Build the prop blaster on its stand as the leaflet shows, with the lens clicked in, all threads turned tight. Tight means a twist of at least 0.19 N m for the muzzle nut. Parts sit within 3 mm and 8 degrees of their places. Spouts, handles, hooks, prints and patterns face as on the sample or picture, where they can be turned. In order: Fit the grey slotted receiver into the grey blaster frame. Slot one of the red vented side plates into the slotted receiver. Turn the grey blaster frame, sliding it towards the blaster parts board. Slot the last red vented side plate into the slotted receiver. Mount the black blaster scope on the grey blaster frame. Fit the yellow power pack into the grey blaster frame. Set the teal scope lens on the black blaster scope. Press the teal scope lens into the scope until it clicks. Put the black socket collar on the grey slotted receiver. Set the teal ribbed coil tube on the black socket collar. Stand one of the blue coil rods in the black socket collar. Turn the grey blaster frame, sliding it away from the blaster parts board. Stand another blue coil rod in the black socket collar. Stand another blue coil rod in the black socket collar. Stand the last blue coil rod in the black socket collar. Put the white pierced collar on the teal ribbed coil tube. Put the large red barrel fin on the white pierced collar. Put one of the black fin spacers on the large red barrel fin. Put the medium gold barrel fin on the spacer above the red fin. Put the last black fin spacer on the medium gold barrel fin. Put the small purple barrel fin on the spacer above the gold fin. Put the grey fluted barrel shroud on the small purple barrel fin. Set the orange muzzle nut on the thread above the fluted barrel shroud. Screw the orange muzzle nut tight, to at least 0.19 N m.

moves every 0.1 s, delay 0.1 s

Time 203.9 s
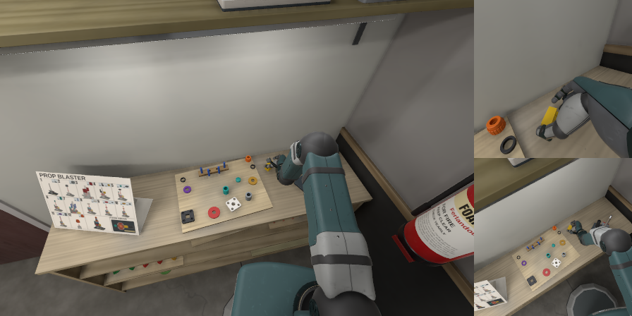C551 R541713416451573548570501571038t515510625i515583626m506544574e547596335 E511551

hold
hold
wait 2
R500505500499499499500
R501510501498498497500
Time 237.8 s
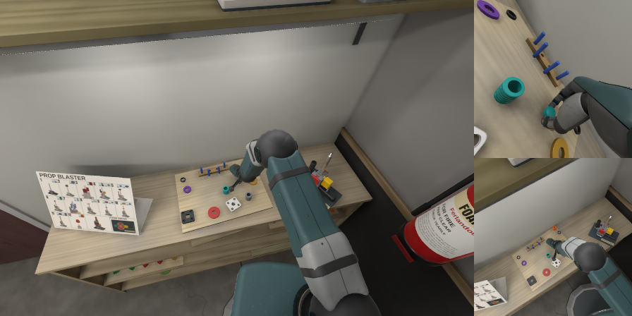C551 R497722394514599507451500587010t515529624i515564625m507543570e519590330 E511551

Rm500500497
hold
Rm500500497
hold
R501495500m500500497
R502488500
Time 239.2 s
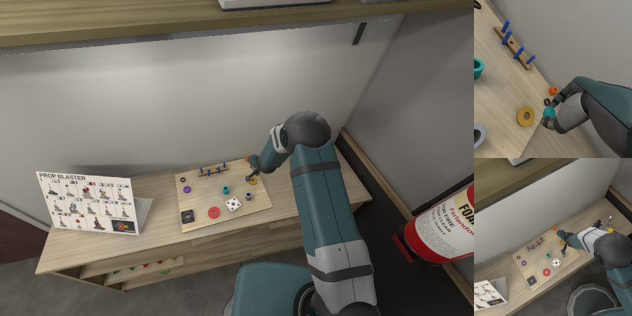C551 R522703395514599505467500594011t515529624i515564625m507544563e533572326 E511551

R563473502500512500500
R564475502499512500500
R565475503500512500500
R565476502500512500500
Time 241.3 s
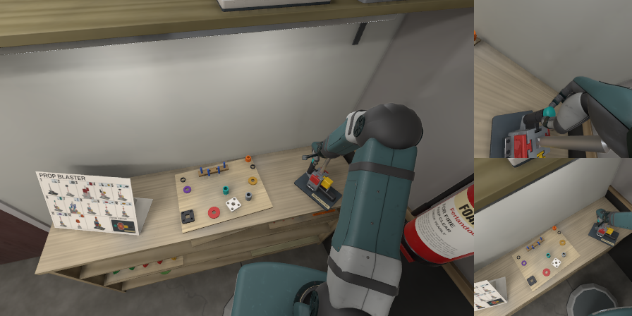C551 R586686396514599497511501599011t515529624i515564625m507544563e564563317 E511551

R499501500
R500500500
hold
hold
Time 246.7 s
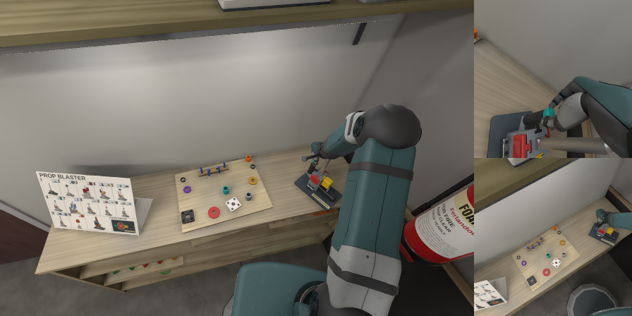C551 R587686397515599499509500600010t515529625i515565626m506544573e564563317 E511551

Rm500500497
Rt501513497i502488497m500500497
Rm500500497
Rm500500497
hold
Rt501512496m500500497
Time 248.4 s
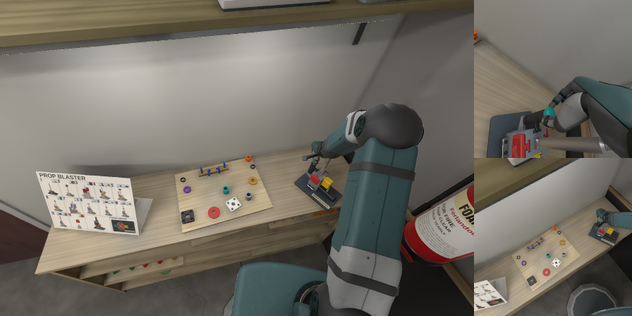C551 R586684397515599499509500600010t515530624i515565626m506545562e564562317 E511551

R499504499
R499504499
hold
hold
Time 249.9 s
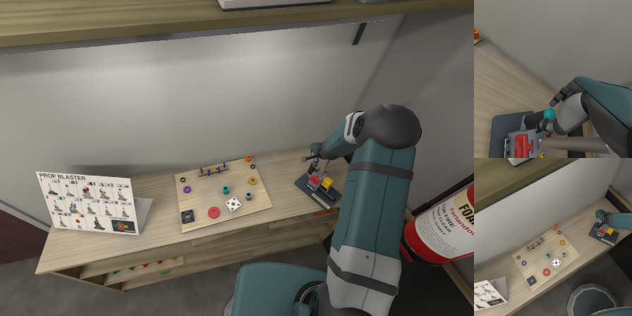C551 R586686396515599499509500600020t515523625i515572626m506544570e564563317 E511551

R499499500m500500502
R497495500500499500500m500500502
R493492500500498500500
R488491499500498500500
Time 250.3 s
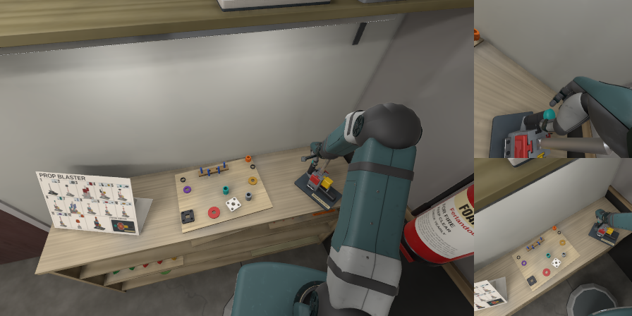C551 R585685396515599499508500600020t515523625i515572626m506544573e563562317 E511551

R486492499500498500500
R488495498500498500500
R491498498500498500500
hold
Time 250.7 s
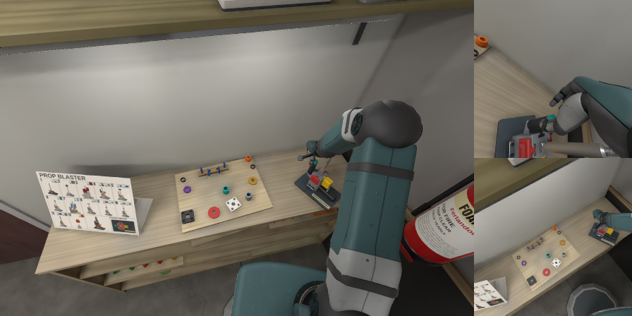C551 R580682396515599499505500600020t515523625i515572626m506544574e561560316 E511551

hold
hold
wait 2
R493502497500500501500t500489500i500510500
R484504494501500502500t500483500i500517500
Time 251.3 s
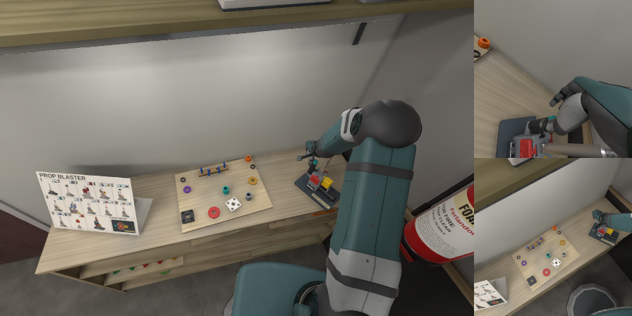C551 R579682396515599499505500600021t515522625i515572626m506544574e560559315 E511551

R472506489502500503500t500485500
R461508486502500505500
R451511482502499506500
R445513480502498507500
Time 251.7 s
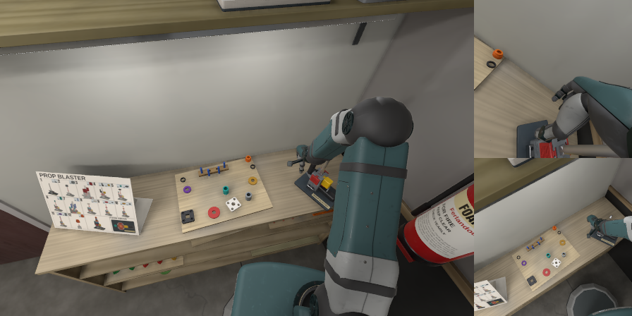C551 R565685391510599502505498600045t515506625i515588626m506544574e556558315 E511551

R442513479502498507500
R440513479501497507500
R440514479501496507500
R440514479501496508500
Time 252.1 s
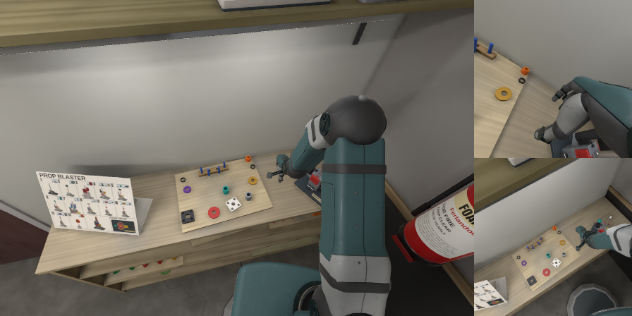C551 R541691382500600505501495600046t515505625i515588626m506544574e546558316 E511551

R440514479500496508500
R439514478500495508500
R439514478500495508500
R440514478499495508500
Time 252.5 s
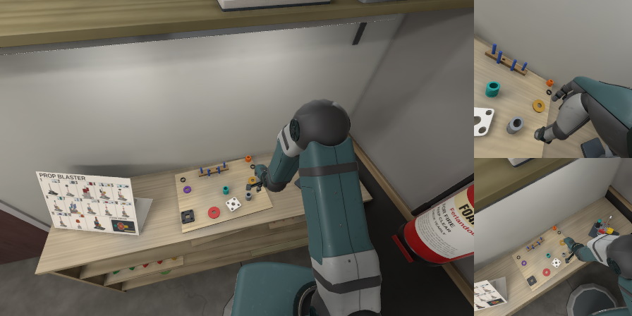C551 R516697373489599505495494600046t515505625i515588626m506544574e533561318 E511551

R440514479499494508500
R439514479499494508500
R439514479498494508500
R440514478498495508500
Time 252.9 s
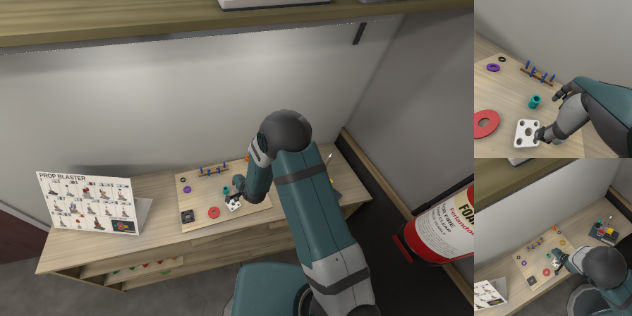C551 R491703364478597502488495599046t515505625i515588626m506544574e518567318 E511551

R440514478498495508500
R440514478497495507500
R440514479497495507500
R442514479497495507500
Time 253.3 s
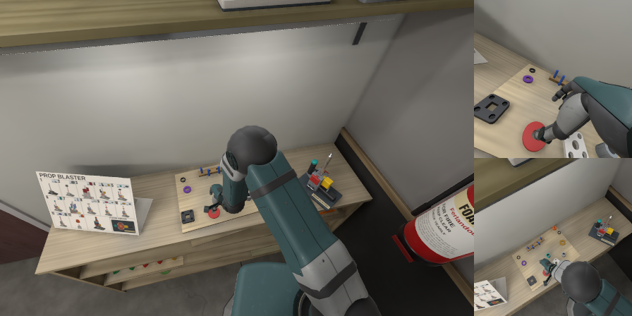C551 R465709355468595496481497598046t515505625i515588626m506544574e503574315 E511551

R449513480497496506500
R457510483497497505500
R469507488498498504500
R480504493499499503500
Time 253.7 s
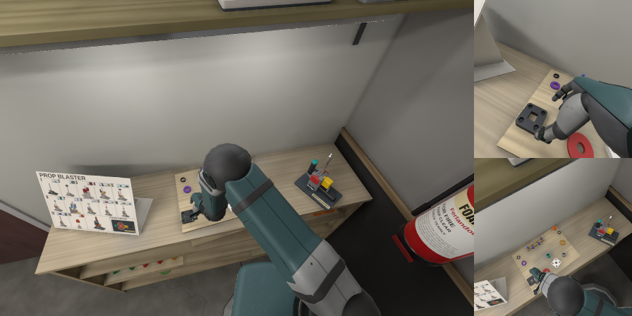C551 R445714348461591490475500597046t515505625i515588626m506544574e491581310 E511551

R490502496
hold
hold
R500500500
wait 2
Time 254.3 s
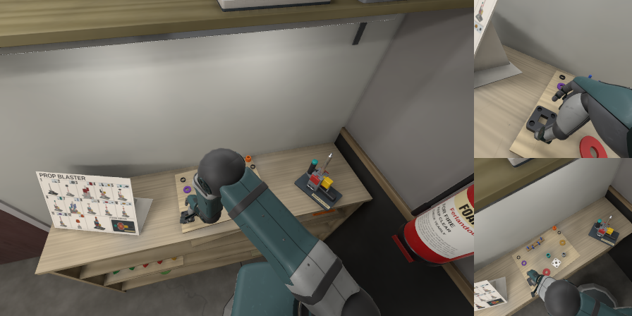C551 R441715346459591489475500597046t515505625i515588626m506544574e488583309 E511551

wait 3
R500505499
R500510499
R499515499500500500500
R499516500
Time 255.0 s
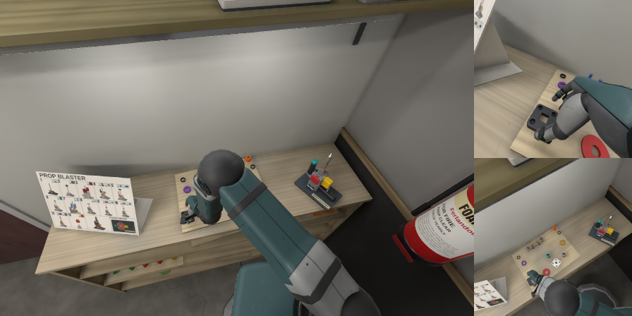C551 R441717346459591489475500597046t515505625i515588626m506544574e488585309 E511551

R500514499
R500509500
R501505500
hold
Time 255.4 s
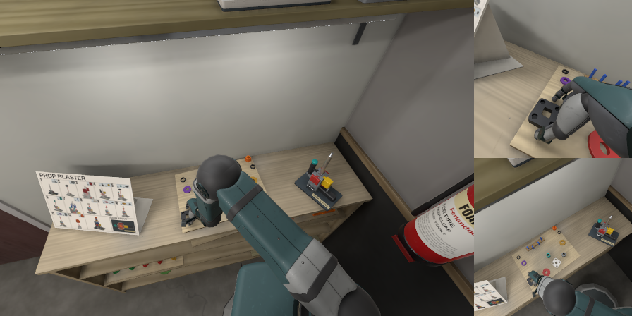C551 R441723346459591489475500597046t515505625i515588626m506544574e487591310 E511551

hold
Rt500506500i500495500
Rt500515500i500486500m500500497
Rt500524498i501478498
Rt500515499i501486499m500500497
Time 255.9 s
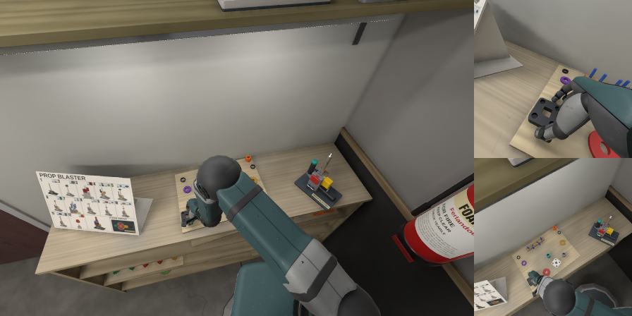C551 R441723346459591489475500597039t516510625i515583626m506544573e487591310 E511551

Rt500510499i501491499m500500497
Rt499506499i500495499m500500497
Rt500513498i501489498m500500497
R500500500t500520497i501481497m500500497
Rt500521497i501480497m500500497
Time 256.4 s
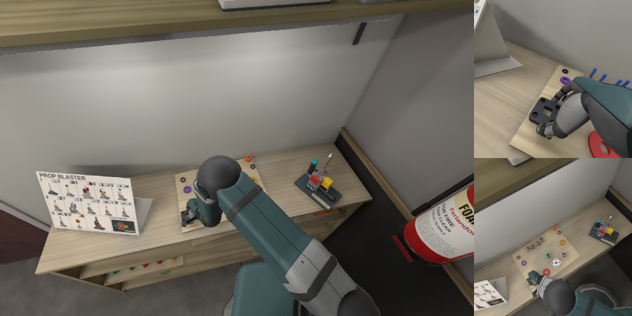C551 R441723346459591489475500597034t516513624i516581625m506544568e487591310 E511551

Rt501523496i502478496m500500497
Rm500500497
Rm500501498
hold
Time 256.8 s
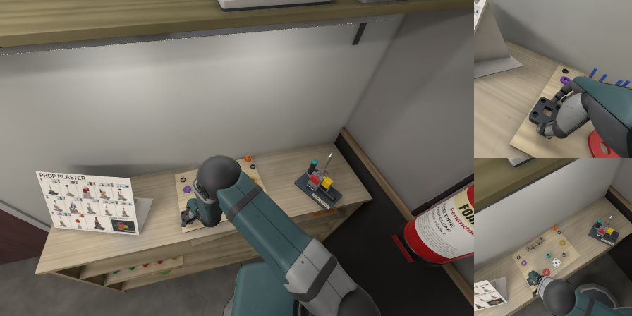C551 R441723346459591489475500597033t516514624i515580625m507544564e487591310 E511551

hold
R501493500
R504486501500501500500
R513482503500502500500
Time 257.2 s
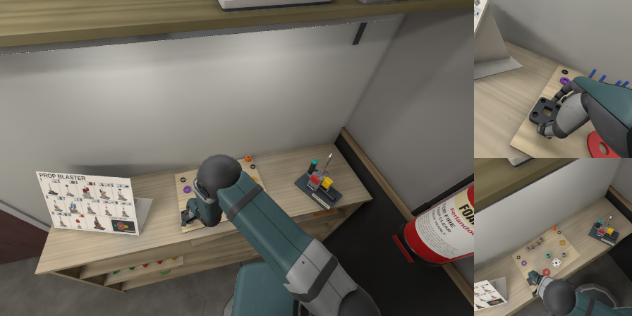C551 R441721346459591489475500597034t516514624i516580625m506545563e487590310 E511551

R523481505500504500500
R535478509500507500500
R545474511500509500500
R552471512500511500500
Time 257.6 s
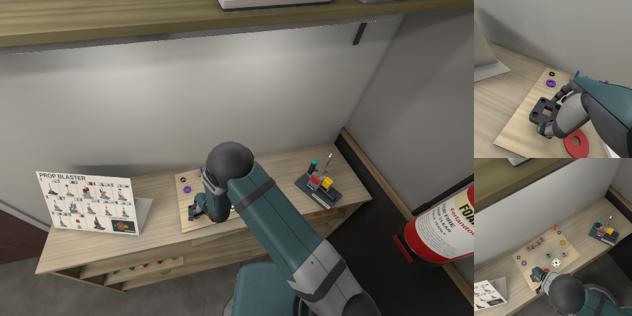C551 R452712349458590493482500598034t516514624i516580625m506545563e493581311 E511551

R555471513500511500500
R556471514500512500500
R557472514500513500500
R557472514500513500500
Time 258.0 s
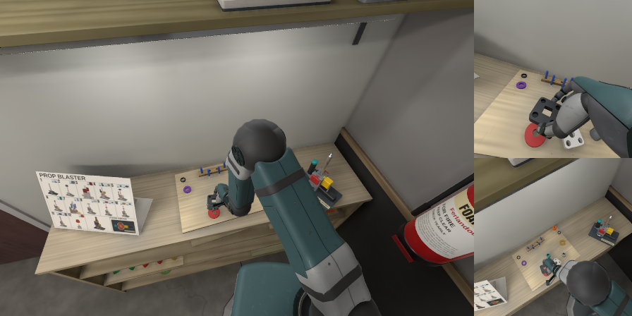C551 R475700354457590500500500600034t516514624i516580625m506545563e506568313 E511551

R558473514500514500500
R559474514500514500500
R559476515500514499500
R560476515500515499500
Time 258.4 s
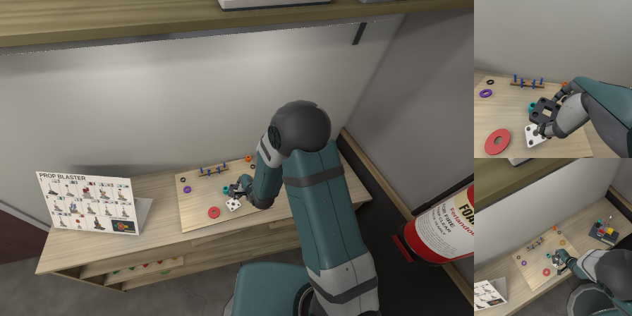C551 R499688360458590509520500598034t516514624i516580625m506545563e522557312 E511551

R560476515500515500500
R560475515500515500500
R560476515500515499500
R561476515500514499500
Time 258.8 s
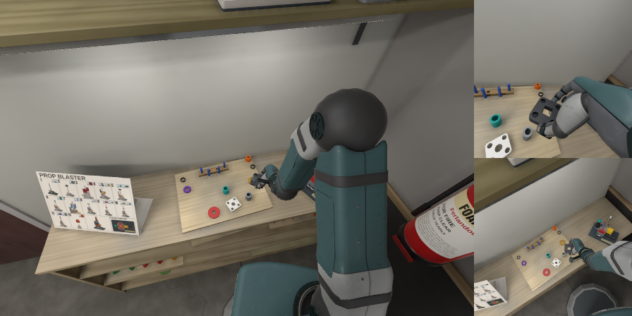C551 R523678367460590518540500592034t516514624i516580625m506545563e536548306 E511551

R561476515500514500500
R561475515500514500500
R560475515500514500500
R561475515500513500500
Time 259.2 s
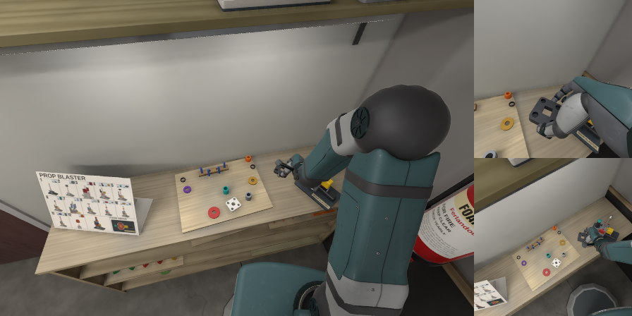C551 R548668373465590525558500581034t516514624i516580625m506545563e547542299 E511551

R561475515500513499500
R561476515500512499500
R560476515500512499500
R557479513501511500500
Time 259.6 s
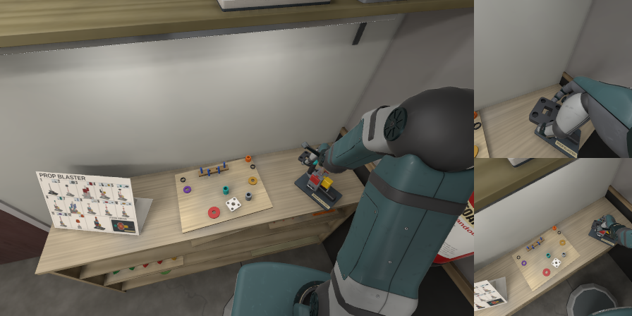C551 R572658379470590531572500570034t516514624i516580625m506545563e555539293 E511551

R552482512501510500500
R541490509501507500500
R530497506500505499500
R519505503500503500500
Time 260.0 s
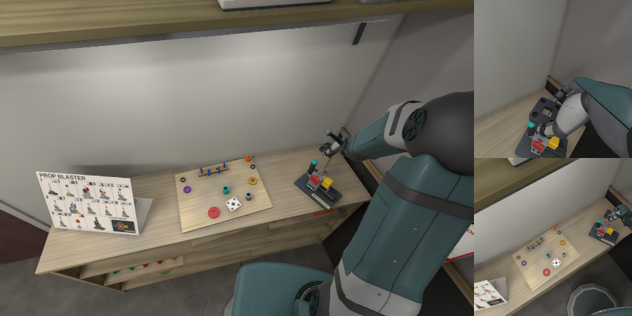C551 R591652384474590535580500560034t516514624i516580625m506545563e561540292 E511551

R511508502501502500500
R505507501
hold
hold
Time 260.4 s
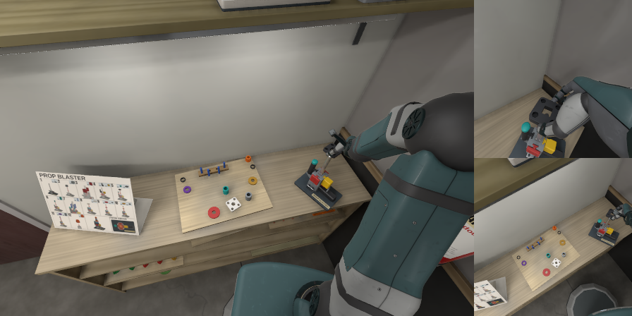C551 R595654385475590536581500558034t516514624i516580625m506545563e563542294 E511551

hold
hold
R501504500
R501509499
R501513500500499499500
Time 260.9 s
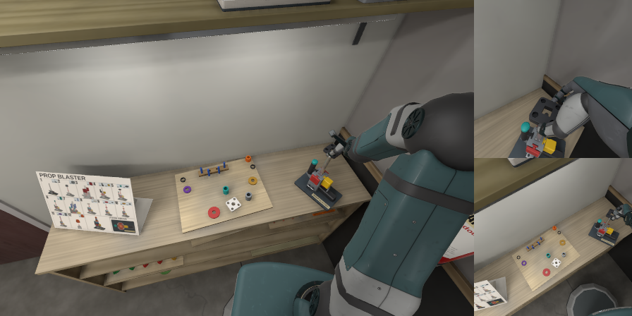C551 R596655385475590536581499558034t516514624i516580625m506545563e564542295 E511551

R500515500499497497500
R500520501499496496500
R500526500498496497500
R500533500498497498500
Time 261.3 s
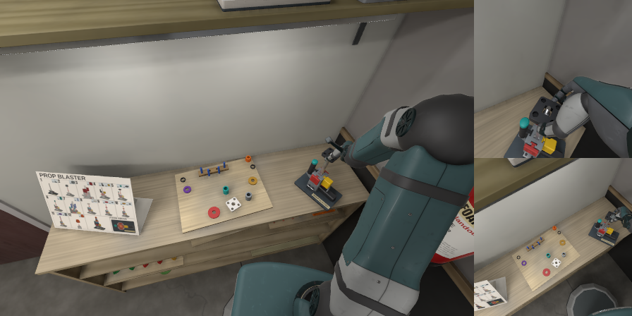C551 R596663385477591534579497561033t516515624i516580625m506545563e565546299 E511551

R499539499
R499541499
R500541499
R500537499
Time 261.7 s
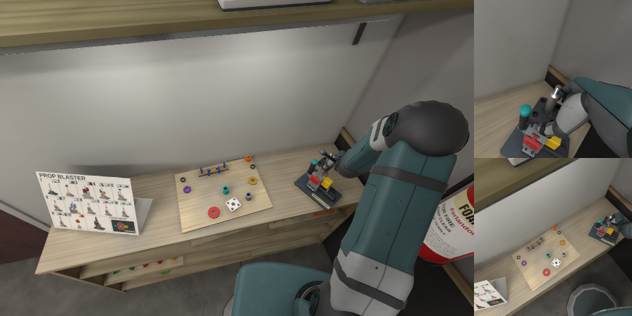C551 R596679385478592532578497563033t516515624i516581625m506545563e569554308 E511551

R500530499
R500522499
R500515499
R500512499
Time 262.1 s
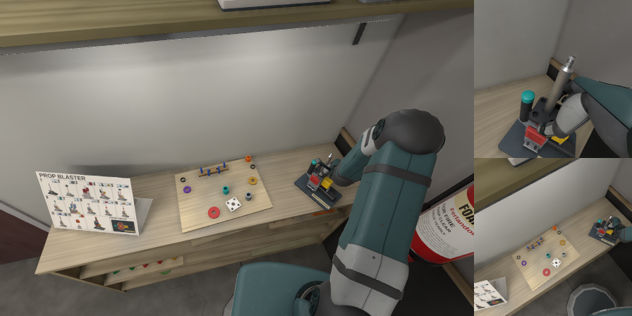C551 R596691385478592532578497563033t516515624i516581625m506545563e573564315 E511551

R499510500
R499506500
hold
R500500499
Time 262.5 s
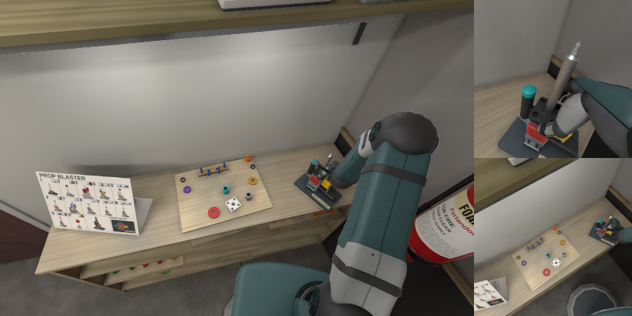C551 R596695385478592532578497563033t516515624i516581625m506545563e573567317 E511551

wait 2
Rt501511499i501489499
Rt501500500i500499500
Rt500498500i500502500
Rt500496500i500503500
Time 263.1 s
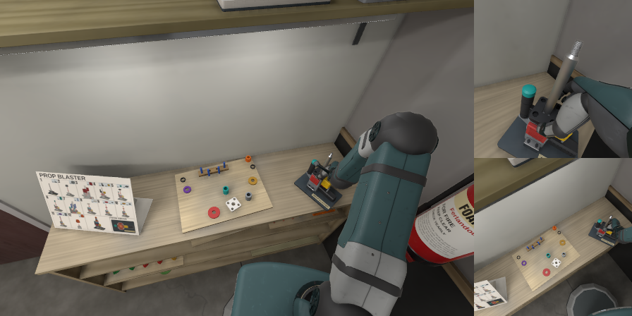C551 R596695385478592532578497563035t516514624i516582625m506545563e573567317 E511551

Rt499493500i500505500m500499503
Ri500505500m500499506
Ri499502500m500500506
Rt500499500i500499500m500500506
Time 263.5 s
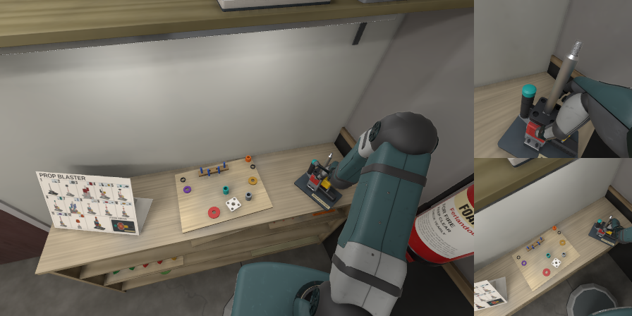C551 R596695385478592532578497563044t516507624i516588625m506544568e573567317 E511551

R500497498m500500505
R499493495i500499500
R499486489m500500502
R498479481500501500500
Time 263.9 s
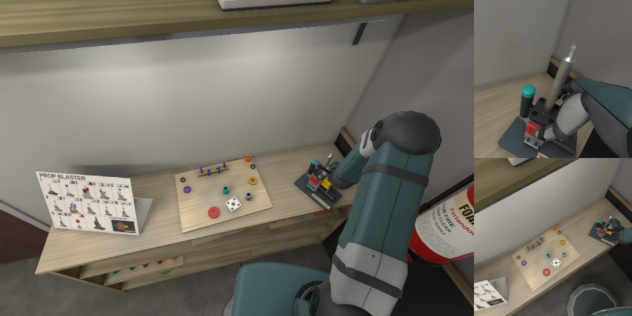C551 R595693383478592532578497563044t516507624i515587625m506544573e573566316 E511551

R495475477
R490475476500500500500
R482480482500498500500
R472489490500495500500
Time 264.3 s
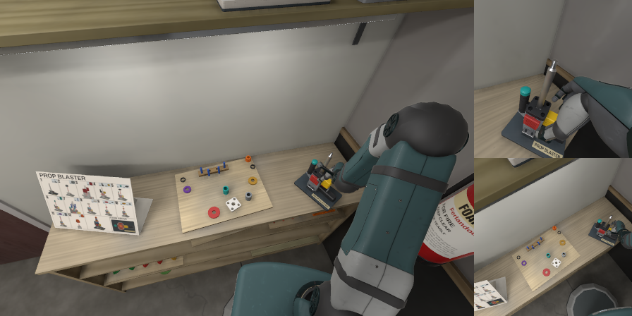C551 R592682374478592533578496562044t516507624i515587625m506544574e571556308 E511551

R470496498500494500500
R475501502500495500500
R484502502499497501500
hold
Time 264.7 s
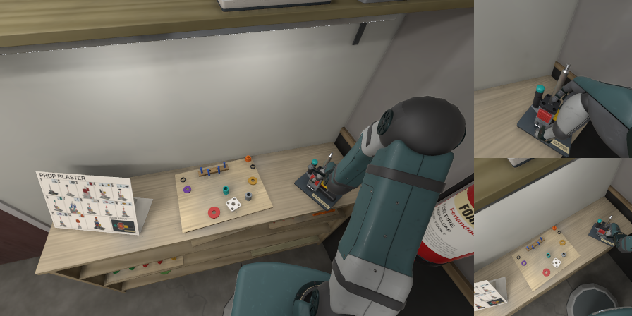C551 R582681373476592531573496568044t516507624i515586625m506544574e566552307 E511551

R498500501500499500500
R499500501
hold
hold
hold
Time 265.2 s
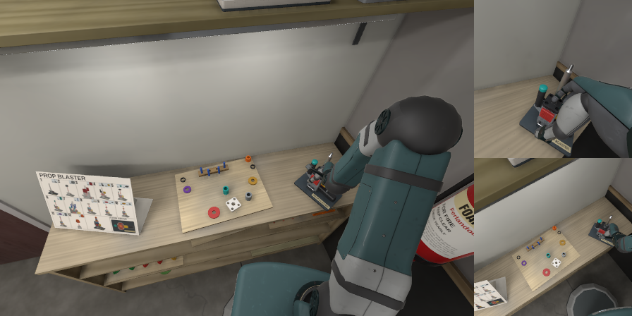C551 R581681373476592531573496569044t516507624i515586625m506544574e565552307 E511551

R492502500500499500500t500511500i500489500
R481505501500496500500
R467510502500493500500t499499500i500499500
R456513502500491501500t500509499i501490499m500500499
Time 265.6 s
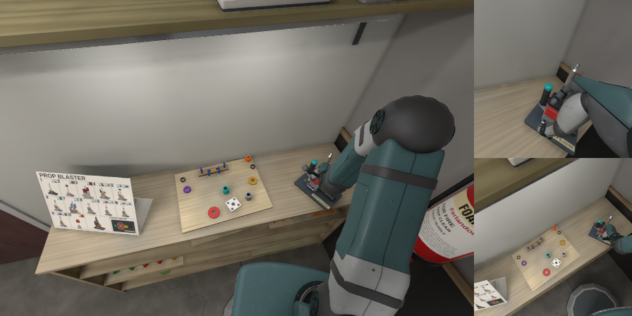C551 R575682373474592530570496571030t516515625i515577625m506544574e563552308 E511551

R445516503500488501500t500502500i500497500m500500501
R438517504500486501500t500503500m500500501
R435518504500485501500t501509499i501492499m500499500
R434519504500485501500t500501500i500501500
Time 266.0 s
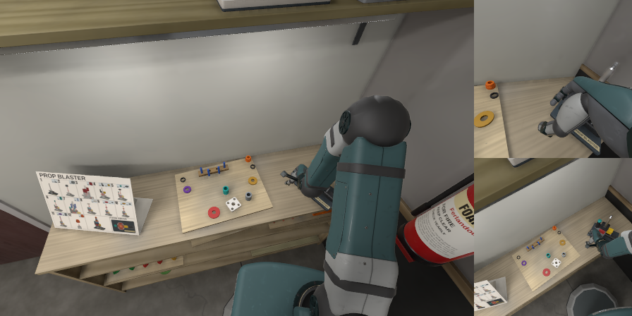C551 R552689374469592524556497583026t515518624i515574625m506544574e554557315 E511551

R434519504500485501500
R434518504500485501500
R433518504500486501500m500501501
R433518504499486501500
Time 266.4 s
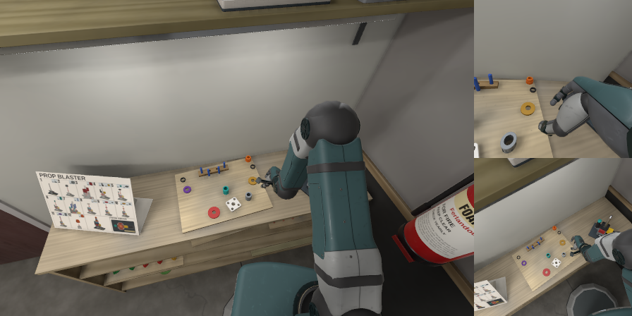C551 R525698376464592517537498593025t515519624i515575625m506543574e540564321 E511551

R433518503499486501500
R434518503500487501500
R441516503500489501500
R449514503499491501500
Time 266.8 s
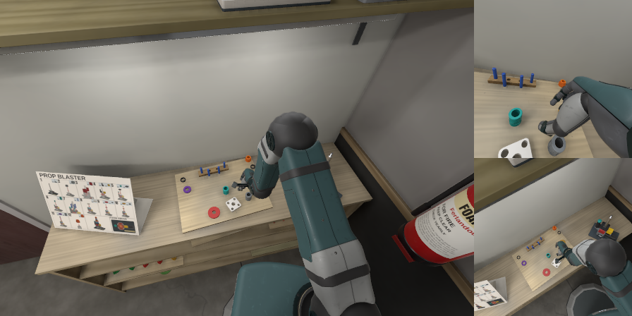C551 R498705377461592509519499598026t515519624i515575625m507544575e524572323 E511551

R462510502499494501500
R475506501499496501500
R488502500
hold
